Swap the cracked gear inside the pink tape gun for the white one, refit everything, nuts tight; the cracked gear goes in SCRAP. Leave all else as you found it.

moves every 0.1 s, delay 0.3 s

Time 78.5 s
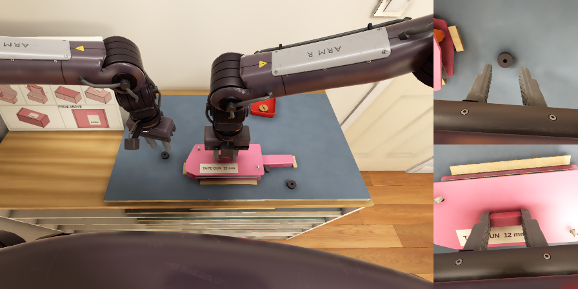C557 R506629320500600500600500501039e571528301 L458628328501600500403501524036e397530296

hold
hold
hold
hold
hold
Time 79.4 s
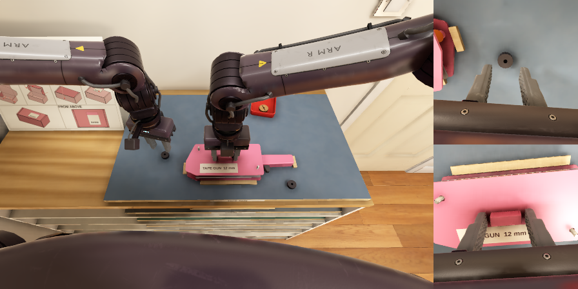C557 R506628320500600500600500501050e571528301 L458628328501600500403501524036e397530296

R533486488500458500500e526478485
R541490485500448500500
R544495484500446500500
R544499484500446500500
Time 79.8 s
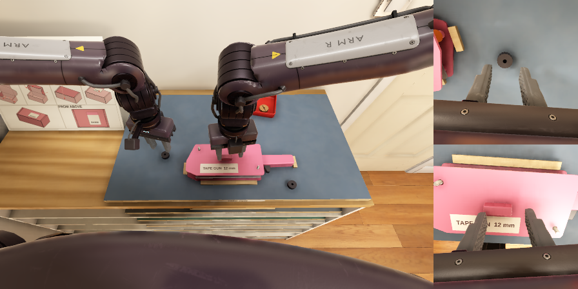C557 R511623318500600500597500524050e575524299 L458628328501600500403501524036e397530296

R544500484500445500500e531488475
R544500484500445499500e529488473
R543501485500446499500e528492473
R543505485500446499500e527497474
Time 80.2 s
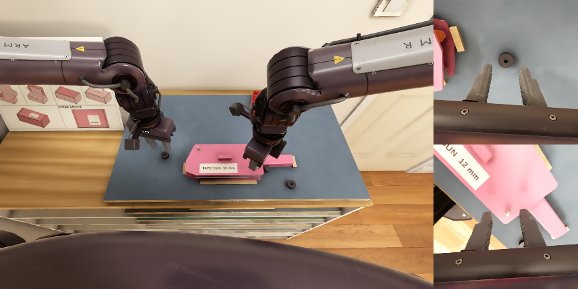C557 R532621311500600501539500592036e593515287 L458628328501600500403501524036e396531297

R541509485500447499500
R530514489499455500500e524515485
R518516493499467500500e520526495
R509510497500482499500e511519500
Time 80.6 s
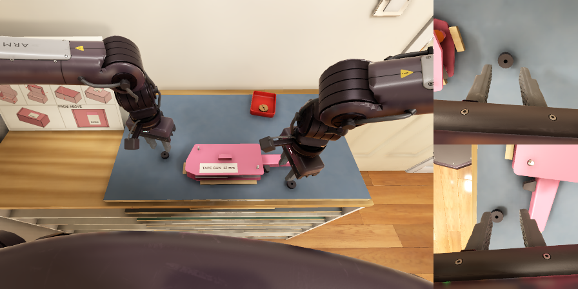C557 R551623305500600501459499591036e606513275 L458628328501600500403501524036e396530297

hold
R499499499
R499499498500500500500
hold
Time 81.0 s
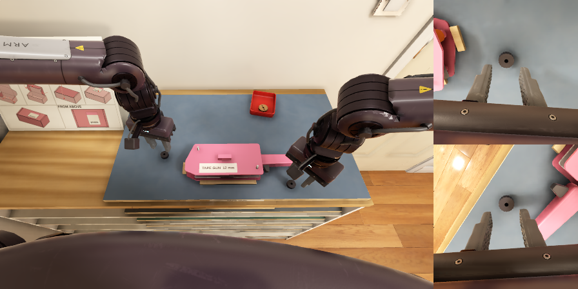C557 R556628303500600500433500574036e612520272 L457628328500600500403501524036e396530296

hold
R500509500e500509506 L501508499
R499517500e501519510 L501517499
R499521500e503524510 L500521499
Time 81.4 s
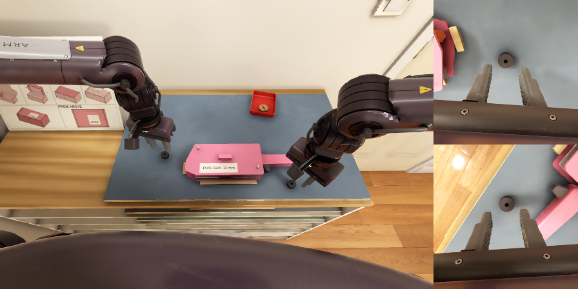C557 R556628303500600500433500574036e612520273 L458628328501600500403501524036e396530297

R499521499e503524508 L500520499
R500518498e502523506 L500517498
R500513498e503519503 L500513498
R500507499e503512501 L500507499
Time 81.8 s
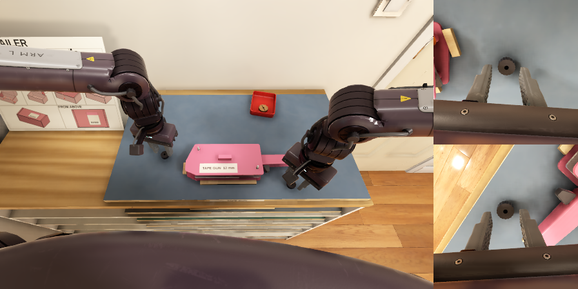C557 R555635303500600500433500574036e613527275 L458635328500600500403500524036e398533298

L500502499
hold
R500500499500500500464 L499500499500500500464
hold
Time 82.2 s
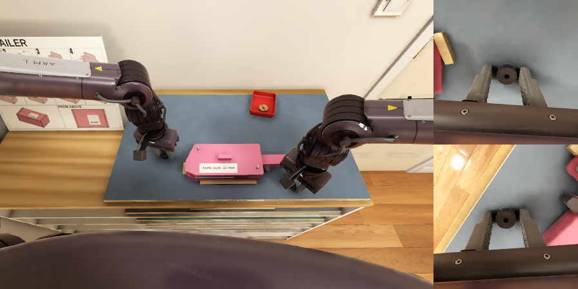C557 R555640303500600500433500574036e614535277 L458640328500600500403500524036e399536300

L500499499
hold
hold
hold
L500499499
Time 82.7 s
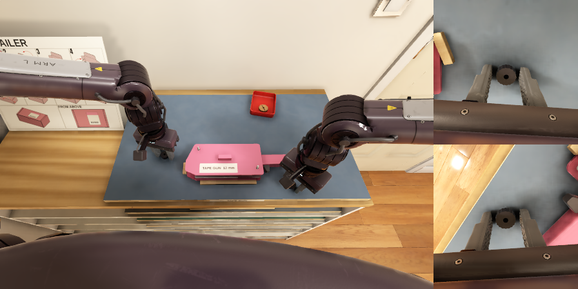C557 R556640303500600500433500574036e614535277 L458640328500600500403501524032e399536300

R500496499 L500497499
R499492499500499500500 L500492499
R499480499500496500500 L500480499
R498467499500492500500 L502467499
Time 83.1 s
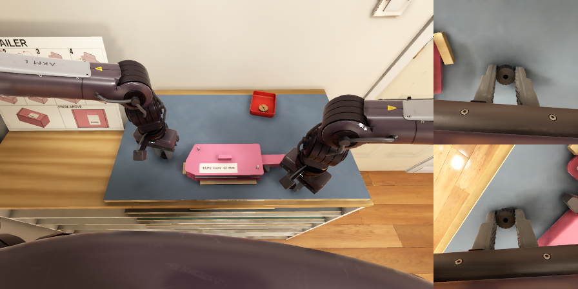C557 R556640303500600500433500574024e614535276 L458640328500600500403500525024e399536300

R495457500500489500500 L506456498
R491452502500487500500 L510452498500501500500e504478496
R482454505500486499500 L520454499e514474502
R472462509500486499500e474468513 L530461499e526470508
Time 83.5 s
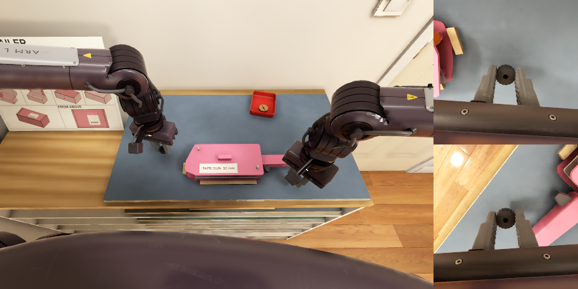C557 R554627304500600500425499566024e615529273 L459627328501600500403501524024e397531297

R462478513500487500500e463469522 L540478499e536477515
R456492514500487500500e459481528 L546493499500501500500e541489520
R460503513500488500500e464495528 L542504499e538499520
R469509509500491501500e472502522 L533509499e529503515
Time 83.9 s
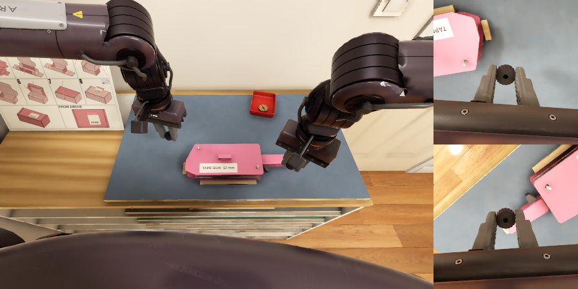C557 R543611308500600501413500549024e605516278 L472611328500600500403500525024e407519300

R483509504500495501500 L518509498
R495507500 L505506497
L500503497
R500501498
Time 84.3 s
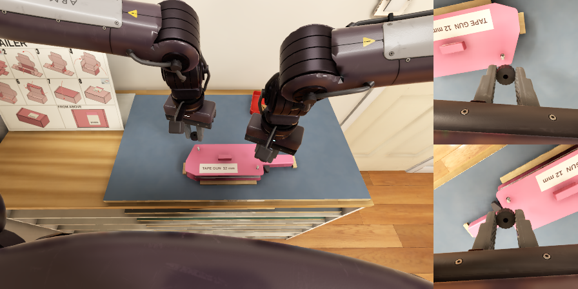C557 R530613312500600500407500537024e594514285 L485613327500600500404500526024e418519305

hold
hold
hold
hold
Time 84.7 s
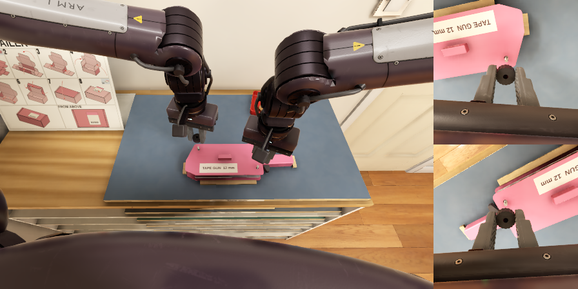C557 R529615312500600500407500537024e592515287 L486615327500600500404501526024e419520306

R500499499
L499499499
hold
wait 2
R500507499 L500507499
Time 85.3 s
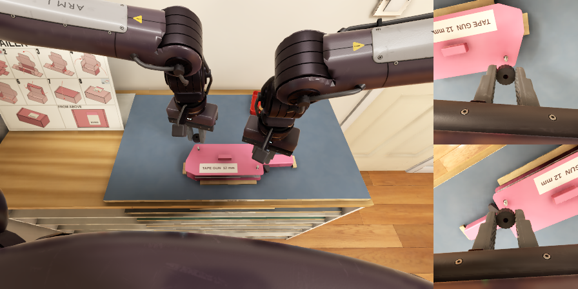C557 R529615312500600500407500537024e592515287 L486615327500600500403501526024e419520306

R501515499 L500515499
R501517499 L500518499
R500515499 L500516499
R500511499 L501511499
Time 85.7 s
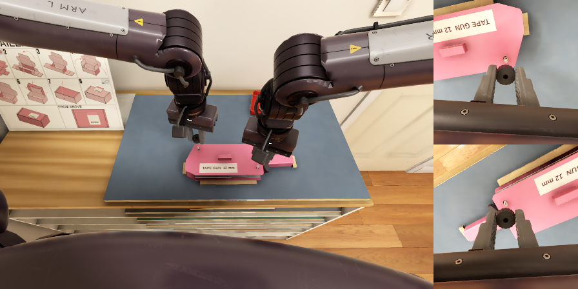C557 R529617312500600500407500537024e592516288 L486617328500600500404500526024e419520307

R500508499 L500507499
R500506498 L500506498
R500505499 L500506498
R500505499 L500505499
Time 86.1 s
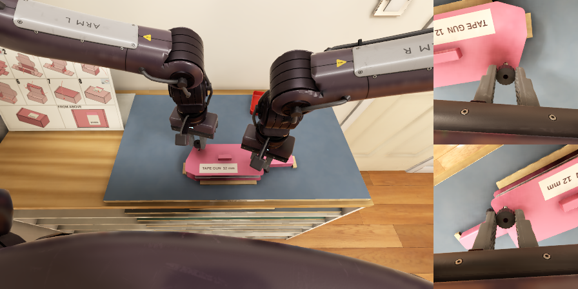C557 R529623312500600500407500537024e592519290 L486623327500600500404501526024e420524308

R500504499 L500504500
R500502499 L500503499
L500501499
hold
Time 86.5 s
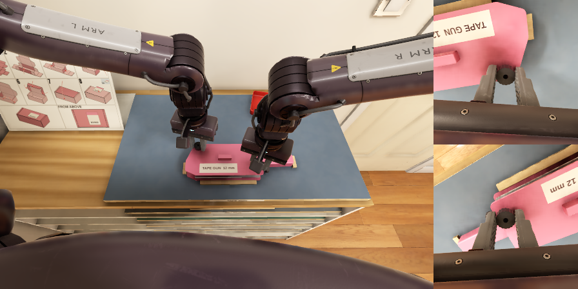C557 R529626312500600500407500537024e591521291 L486626327500600500404500526024e420526309

hold
hold
hold
R499499499
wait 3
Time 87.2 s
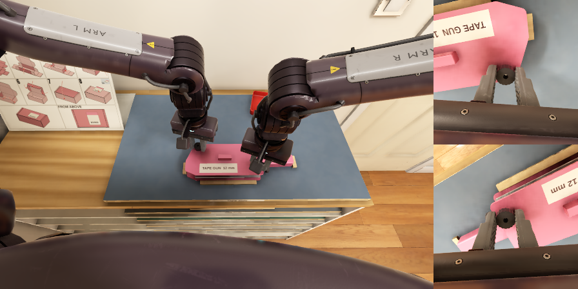C557 R529626312500600500407500537024e591521291 L486626327500600500404500526024e421526309

R500502498 L500502499
R500505498 L500504499
R500505499 L500504499
R500504499500504500500 L500503499501504500500
R500502499501524500500 L500502498501524500500e506494500
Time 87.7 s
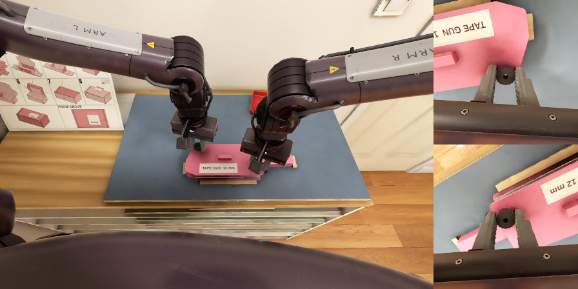C557 R529627312500600500407500537024e591521292 L486627327500600500403500526024e421526309

R500502499500546500500 L500502498500546500500
R499502499500556501500 L500502498500556500500e509488498
R499502499501558501500 L500502498500558500500
R499502499500557500500e503511502 L500502498500558501500
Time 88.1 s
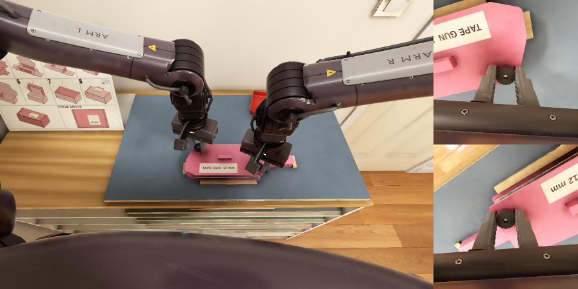C557 R529628312500600500414500551024e591523292 L486628328501600501409500541024e422526310

R499502499500558501500 L501502498500558500500
R499502499501558501500 L501502498500558500500e506496500
R499502500501558500500 L501502498501559500500
R499502500501558500500e499501501 L501502498501559500500e502501502
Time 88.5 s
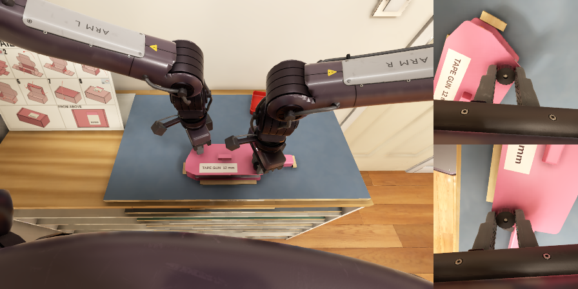C557 R529628312501600500481500598024e593528293 L486628328500600500470500596024e424520308

R499502500501558500500e498497501 L501502497500558500500
R499502500501558500500 L501502497500558500500e500504502
R499502500501558500500e499500501 L500502497500558500500
R500502500501558500500 L500502497500558500500e501501501
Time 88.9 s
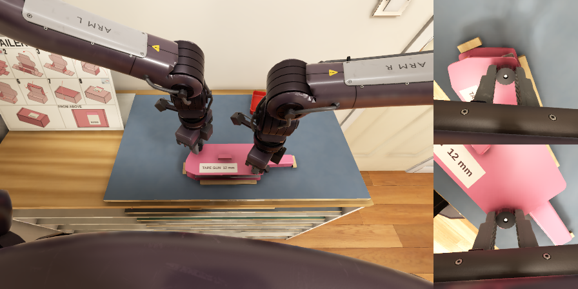C557 R529628312500600500571500570024e594531293 L486628328500600500563500578024e426518308

R500502500501558500500e501506501 L500502497500558500500e501503501
R500502500500558500500e498499501 L500502497499558500500e501503501
R500501500501558500500 L500502497499558500500e501502501
R500502500501559500500e500504501 L500502497499558500500e501503502
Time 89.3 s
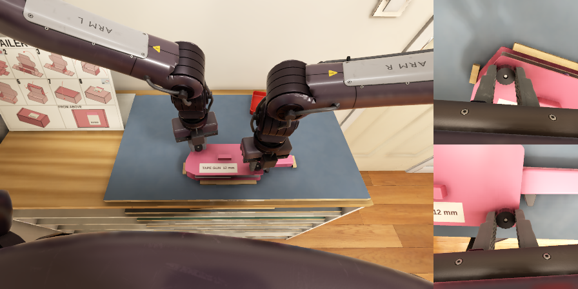C557 R529628312500600500600500491024e595532293 L486628328500600501600500502024e426518308

R500502500500558500500e498499501 L499502497500558500500e501502501
R500502500500558500500 L499502497500559500500e500504502
R500502500500558500500e500503501 L499502497500558501500
R501501500500558500500e499498500 L499502497500558501500e502503502
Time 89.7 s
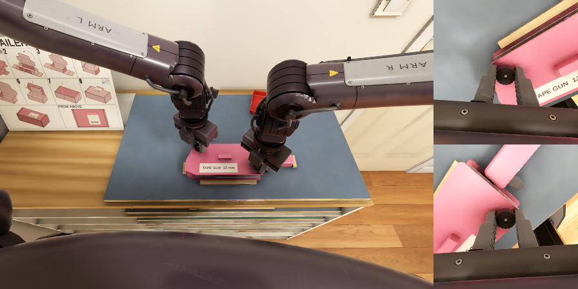C557 R529628312500600500566500424024e595531293 L486628328500600501574500432024e426518308

R501501499500558500500 L499502497500558501500
R501501499500558500500e501506501 L499502498500558500500e503501501
R500502499500558500500e498498501 L499502498500558500500e501502501
R500502499500558500500 L499502498501558500500
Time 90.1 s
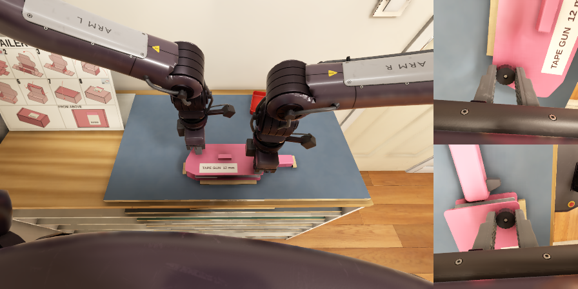C557 R529628312500600500485500401024e594531293 L486628328501600500495500400024e426518308

R500502499500555500510e502507501 L499502498501554500510
R500502499500534500500 L499502498500534501500
R500502499500512500500
L500501499500502500500
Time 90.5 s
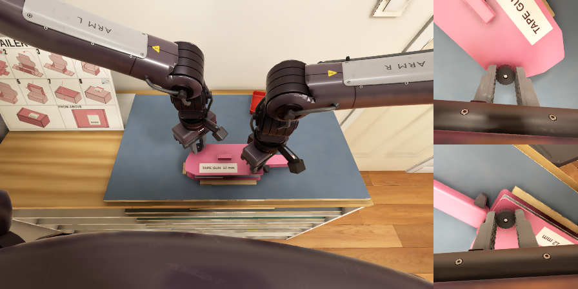C557 R529628312500600500415500448024e595532293 L486628328501600500420501439024e427517307

R500500499500496500500 L500499499501497500500
R500499498500475500500 L499499499501476500500
R500498498501453500500e497491499 L499499498500453500500
R499499499501443500500 L500499499500443500500
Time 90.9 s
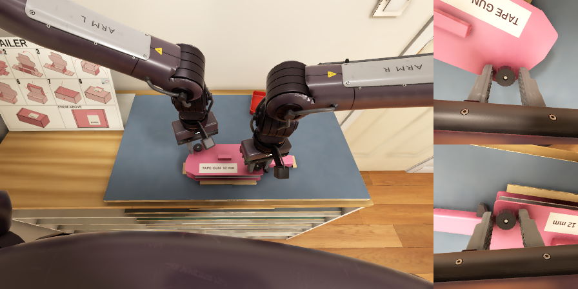C557 R529629312500600500403500476034e595533293 L486629327500600500406500466034e428515307

R499499500500442500500e494489500 L500500499500441500500
R500499499500442499500 L500500499500441500500
R500499499500441500500 L500500499500441500500
R500500498500441500500e494488499 L499499499500441500500
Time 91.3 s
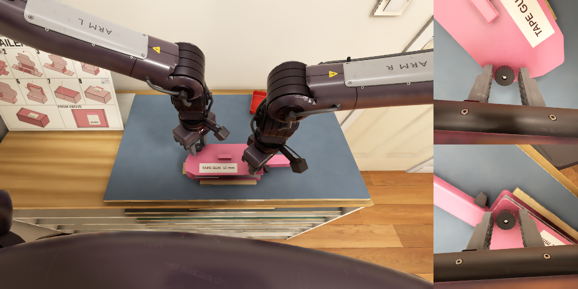C557 R529628312500600501433500426034e594530293 L486628327500600500441500419034e425519308

R501500499500441500500 L500499499500441500500
R500499499500441500500 L500500499500441500500e497512503
R499499499500441500500 L500500499500441500500
R500500499501441500500e491487499 L500499499501441500500
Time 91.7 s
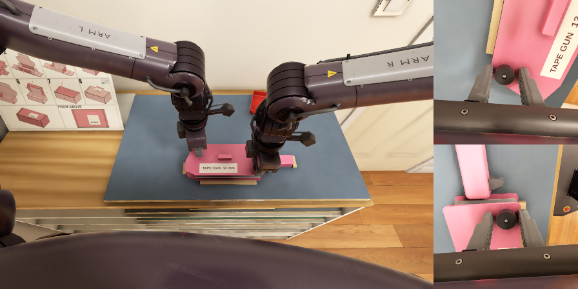C557 R529629312500600500526500404034e591523292 L486628327500600500537500407034e421527310

R500500499501441500500 L500500499500441500500
R500499499500441500500 L500500499500441500500e500505501
R500499499500441500500 L500499499500441500500e503498500
R500499499500441500500 L500499498500442500500
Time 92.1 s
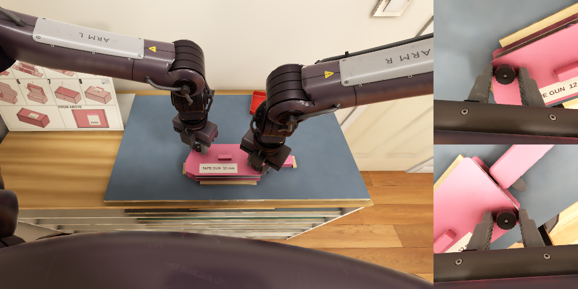C557 R529629312500600500587500451034e589519292 L486629327500600500592500461034e420531310

R500499499500441500500e497497501 L500499498500441500500e502499500
R500499499500442500500 L499500499499441500500e504499501
R500499499500442500500e500502501 L500499499500441500500e502502501
R500500499500441500500 L500500499500441500500e503501501
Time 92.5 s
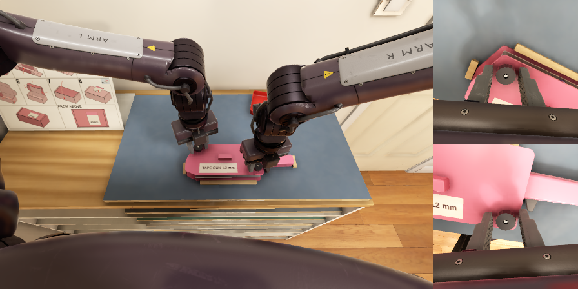C557 R529628312500600500588500548034e585514291 L486628327500600500582500557034e419532310

R500500499500441500500e502504501 L500499499500441500500e502501501
R500499499501441500500 L500499499500442500500e503497500
R500499499500445500479e502503501 L500499499500445500479
R500499499500466500500 L500499499500466500500
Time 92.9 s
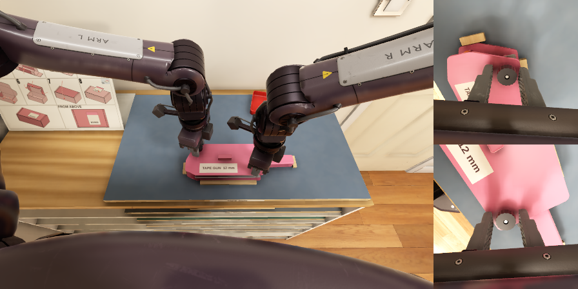C557 R529629312500600500529500596034e584513290 L486629327500600500518500598034e419532310

R500500499500488500500 L500500499500488500500
hold
hold
hold
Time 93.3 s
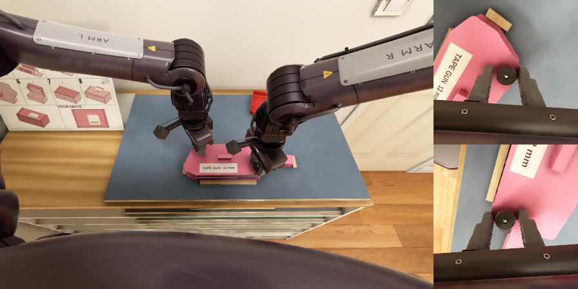C557 R529628312500600500457500590034e585514291 L486628327500600500447500585034e419532311

hold
hold
R500499499500525500500 L500499498500525500500e504495500
R500499499500550500500 L500499498500550500500
R500499499500558500500 L500499498500558500500e506489499
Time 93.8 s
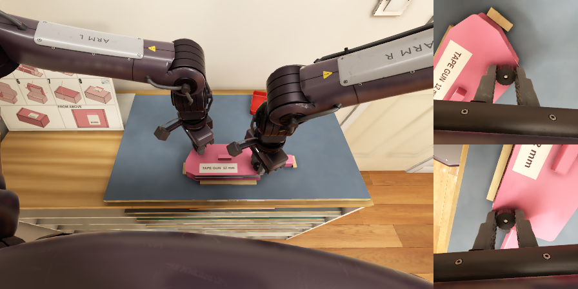C557 R529628312500600500455500590023e585514291 L486628328500600500446500584024e419532310

R500499499500559500500 L500499498500559500500
R500499499500559500500 L500499498500559500500e507487498
R499499499500559500500 L500499498500559500500
R499499499500559500500 L500499498500559500500
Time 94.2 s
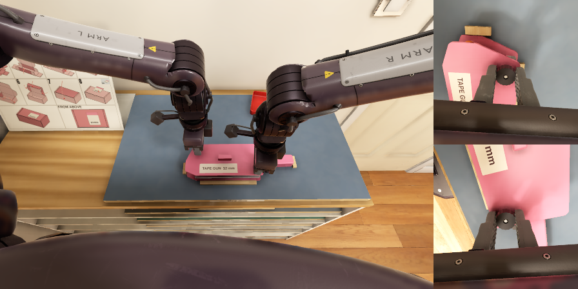C557 R529629312500600500524500597023e588518291 L486629327500600500513500599024e420529310

R499499499500559501500e505512502 L500499498500559500500e509487498
R499499499501559501500 L500499499500559500500
R499499499501559500500 L500499499500559500500
R499499499500559500500 L500499499500559500500
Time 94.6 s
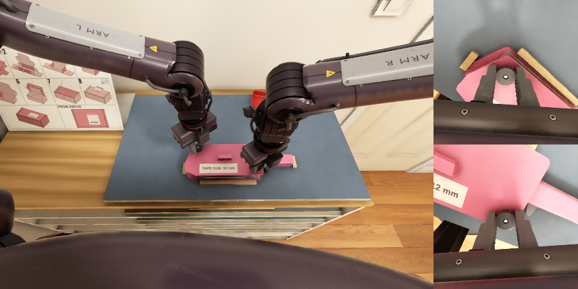C557 R529628312500600500591500542023e591524292 L486628327500600500586500551024e422524309

R499499499500559501500e504510501 L500499499500559500500e505496499
R500499499500559500500 L500499498501559500500e501502501
R500499499500559500500e500500500 L500499498501559500500
R500499499501559501500e500499500 L500499499500559500500e501502501
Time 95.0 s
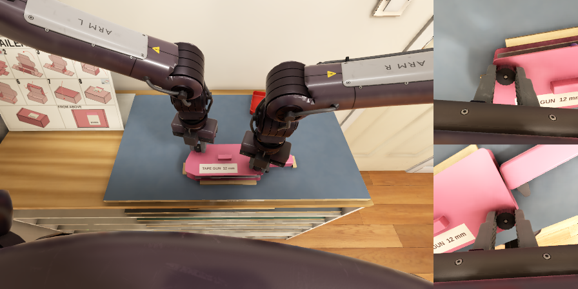C557 R529629312500600500589500455023e594530293 L486629327500600500594500465024e426518308

R500499499501559500500 L500499499500559500500
R500499499500559500500e499499500 L500499499500559500500e500502501
R499499499501559500500 L500499499500559500500
R499499499501559500500e501503500 L499499499501559500500e500502501
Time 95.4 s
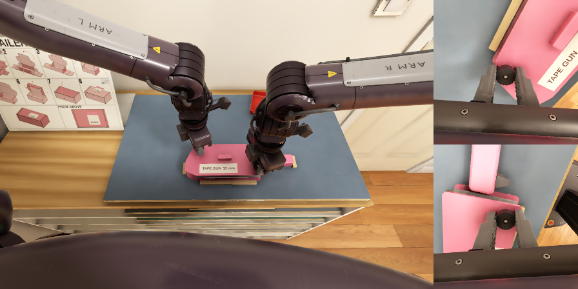C557 R529629312500600500521500402023e594531293 L486629327500600500531500405024e426518308

R499499499501559501500e498497500 L500499499500559500500
R500499499500559500500 L500499499500559500500
R500499499501554500510e501506501 L500499499500555499510
R500499499501534500500 L500499499500534499500
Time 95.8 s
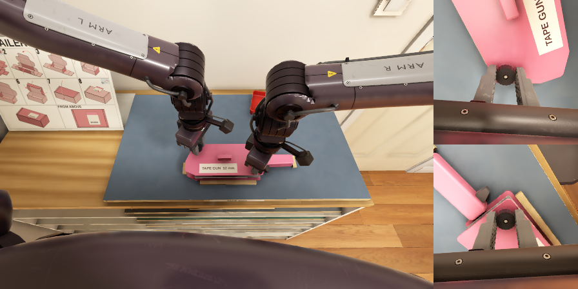C557 R529629312500600500428500431023e594531293 L486629327500600500436500423024e427517307

R500499499500512500500
R500499499500502500500 L500499499501502500500
hold
hold
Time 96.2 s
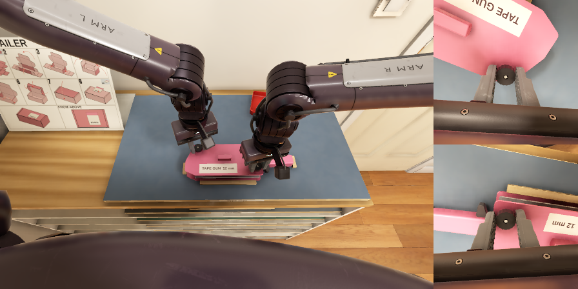C557 R529629312500600500403500476033e595533293 L486629327500600500406500466024e429514306

R500499499500496500500 L500499499500495500500
R500499499500475500500 L500499499500475500500
R499500499500453500500e496490500 L499500499500453499500
R499500499500443500500 L499500499500443499500
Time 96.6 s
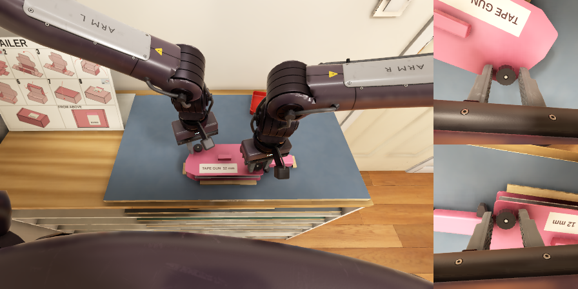C557 R529629312500600500403500474033e595533293 L486629327500600500407500464034e429514307

R499499499501441500500 L499499499500441500500
R500499499501441500500e495488499 L500499499500441500500
R501499499500441499500 L501500499500441500500
R500499499500441499500 L500500499500441500500
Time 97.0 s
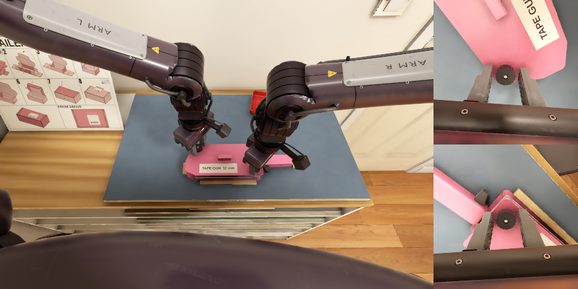C557 R529629312500600500441500419033e594529293 L486628327500600500450500413034e426518308

R499499499500441500500e494489499 L500499499500441500500
R500499499500441500500 L500499499500441500500
R500499499500441500500e493488499 L500499499500441500500e496511502
R500500498500441500500 L500500499500441500500
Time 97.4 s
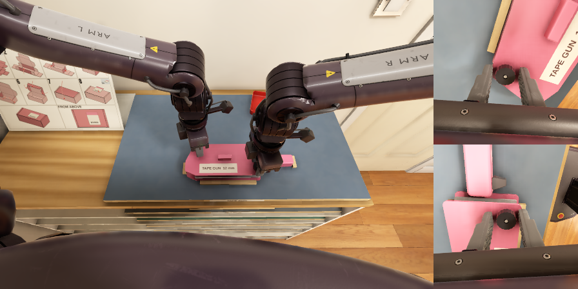C557 R529629312500600500527500404033e591524292 L486629328500600500537500407034e422525309

R500500499500441500500e491488499 L500500498500441500500
R500499499500441500500 L500499498500442500500e499510502
R500499499500442500500 L500499499500442500500e502501501
R500499499500442500500e494493499 L500499499500441500500e502500500
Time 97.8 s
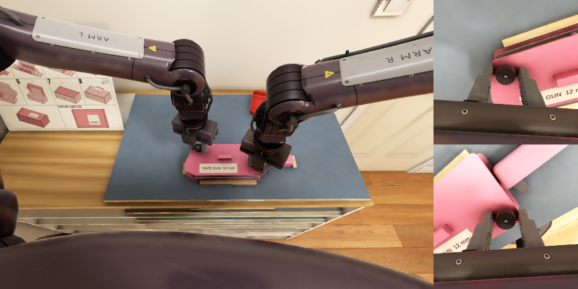C557 R529629312500600500592500461033e589519292 L486629327500600500596500471034e420530310

R500499499500441500500e499499500 L500499499500441500500e502499500
R500499499500441500500e501502501 L500500499500441500500e502499500
R500500499500441500500e501502501 L501499499500441500500
R500500499500441500500 L500499499500441500500e503501501
